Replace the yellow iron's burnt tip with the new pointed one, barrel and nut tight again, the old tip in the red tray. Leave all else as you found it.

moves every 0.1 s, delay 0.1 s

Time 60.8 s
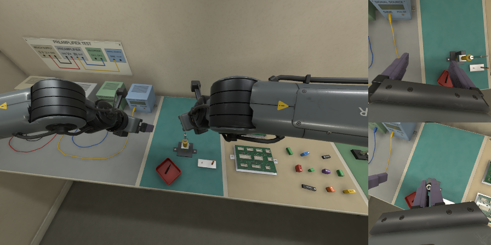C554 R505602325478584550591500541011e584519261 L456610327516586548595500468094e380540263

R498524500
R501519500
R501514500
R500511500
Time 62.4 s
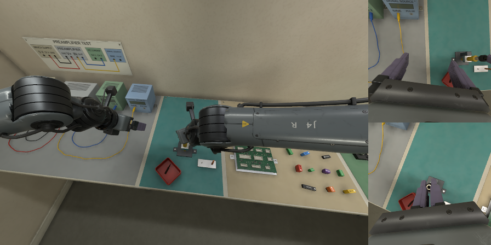C554 R503623325477584550591500541011e580529269 L451610328515586548596500471094e377541259

R500512500e499506504 L499500500
hold
L500500500
R500501500
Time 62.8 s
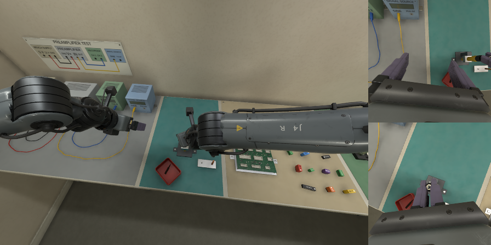C554 R503628325477584550591500541011e580532271 L451610328515586548596500471094e377541259

hold
R500501500500500500523
hold
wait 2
R500500500
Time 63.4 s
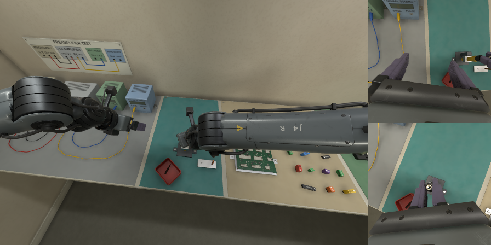C554 R503629325477584550591500541023e579532271 L451610328515586548596500471094e377541259

hold
R500500500499500500500
R500503499493500497500
R501507499486500494500
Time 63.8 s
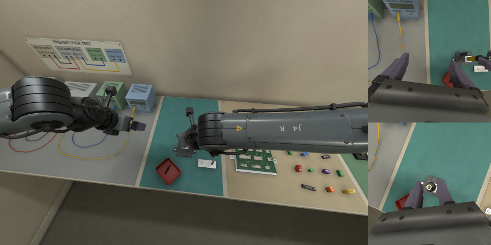C554 R503629325477584549591500542034e579532271 L451610328515586548596500471094e377541259

R500509499483500492500
R500509499482500492500
R500508498482500492500
R501507498483500492500
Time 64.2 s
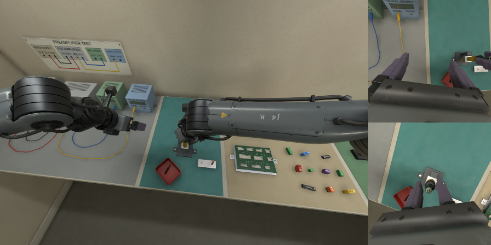C554 R503632325487595528591500541034e571533273 L451610328515586548596500471094e377541259

R501507498483500492500
R501507498484500493500
R500504499490500496500
hold
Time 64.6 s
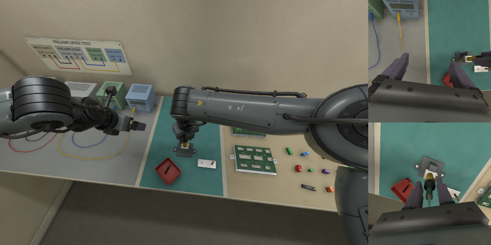C554 R503635324498600506591500541034e557537275 L451610328515586548596500471094e377541259

hold
R500500500500500500466
hold
hold
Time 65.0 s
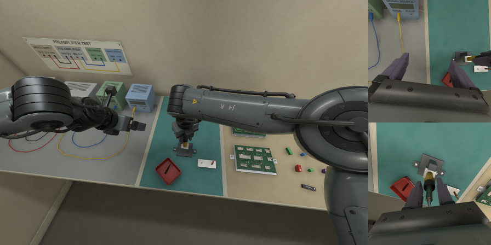C554 R504636324500600500591500541034e555538276 L451610328515586548596500471094e377541259

hold
hold
hold
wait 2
R500500499500523500500
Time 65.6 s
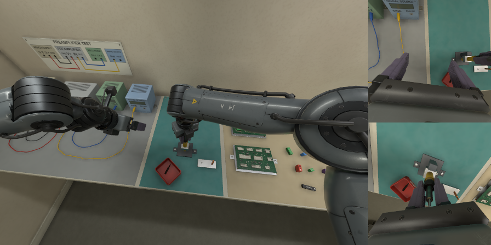C554 R504636324500600500591500541024e555538276 L451610328515586548596500471094e377541259

R500500499500546500500
R500500499500553500500e506512505
R500500500500554500500
R500500499500555500500
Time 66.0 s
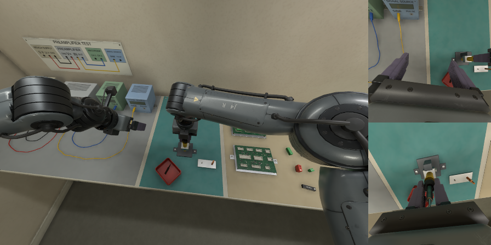C554 R504636324500600500599500489024e558542277 L451610328515586548596500471094e377541259

R500500499500554500500e503507502
R500500499500554500500e500503501
R500500499500554500500e500501500
R500500499500554500500e499499500
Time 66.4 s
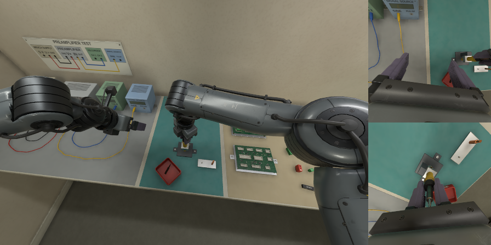C554 R504636324500600500550500414024e559545278 L451610328515586548596500471094e377541259

R500500499500554500500e500500500
R500500499500554501500e501499500
R500500499500554501500e502500500
R500500499500555500500e502501500
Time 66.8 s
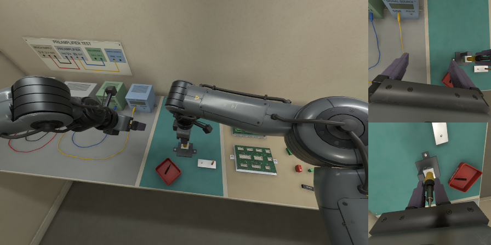C554 R504636324500600500481500402024e559545278 L451610328515586548596500471094e377541259

R500500499500555500500e499500500
R500500499500554500500e500500500
R500500499500554500500e500500500
R500500499500554500500
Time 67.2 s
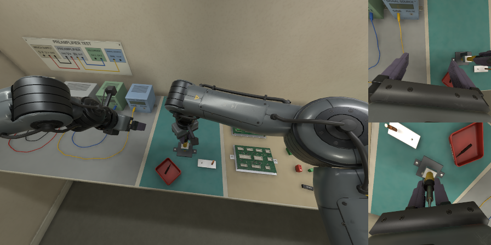C554 R504636324500600500410500456024e559545278 L451610328515586548596500471094e377541259

R500500499500550500510
R500500499500531500509e502507502
R500500499500511500500
hold
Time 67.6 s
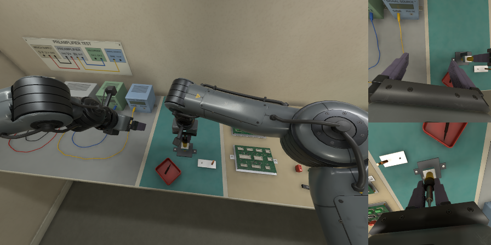C554 R504636324500600500401500513029e560548279 L451610328515586548596500471094e377541259

hold
hold
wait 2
R500500501500477500500
R500500501500454500500e497487496
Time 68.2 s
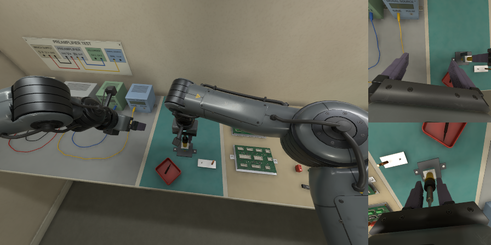C554 R504636324500600500401500513033e560548279 L451610328515586548596500471094e377541259

R500500500500446500500
R500500499500445500500
R500500500500445500500e494485495
R500500500500445500500
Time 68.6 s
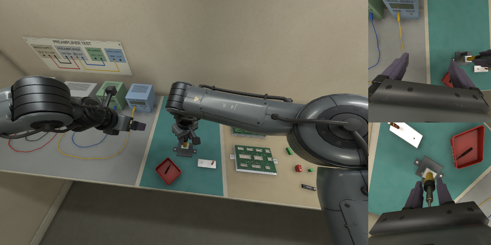C554 R504636324500600500425500433033e558543278 L451610328515586548596500471094e377541259

R500500500500445500500
R500500500500446500500e492485493
R500499500500446500500
R500500500500445500500e494492496
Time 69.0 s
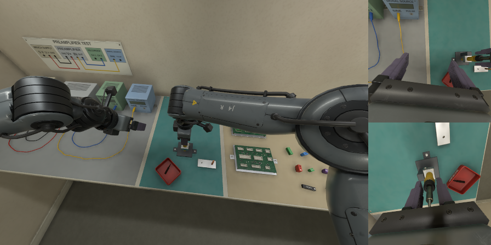C554 R504636324500600500489500401033e555537275 L451610328515586548596500471094e377541259

R500500500500445500500e498497499
R500500500500445500500e500500500
R499500500500446500500e500500500
R500500500500445500500e500499499
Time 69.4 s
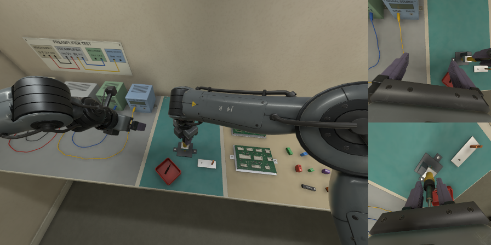C554 R504636324500600500574500432033e553534274 L451610328515586548596500471094e377541259

R500499500500445500500e500499499
R500500500500445500500e501502501
R500500500500445500500e501501501
R500500500500445500500e500499499
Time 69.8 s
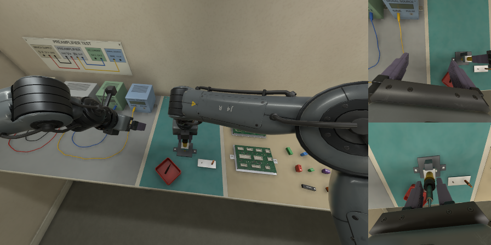C554 R504636324500600500600500509033e553534274 L451610328515586548596500471094e377541259

R500500500500445500500e499498499
R500500500500445500500e500500500
R500500501500446500500e501501500
R500501500500446500500e501500500
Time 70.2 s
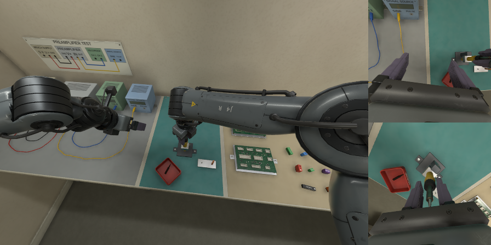C554 R504636324500600500560500580033e553534274 L451610328515586548596500471094e377541259

R500500500500445500500e500498499
R500500500500445500500e500499500
R500500500500445500500e500500500
R500500500500445500500e500500500
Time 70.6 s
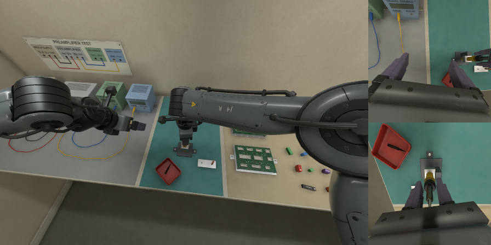C554 R504636324500600500491500600033e553534274 L451610328515586548596500471094e377541259

R500500500500445500500
R500500500500449500500
R500500500500468500500
hold
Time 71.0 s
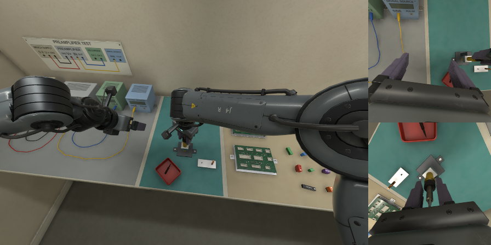C554 R503636324500600500418500557033e551531272 L451610328515586548596500471094e377541259

hold
R500499500500500500467
hold
hold
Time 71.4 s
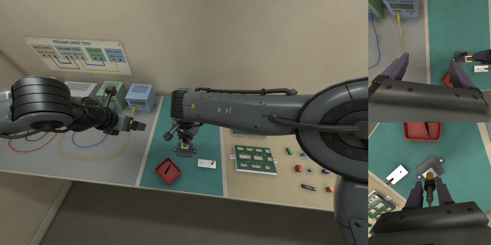C554 R504636324500600500416500554033e551531272 L451610328515586548596500471094e377541259

hold
hold
hold
R500500500500504500500
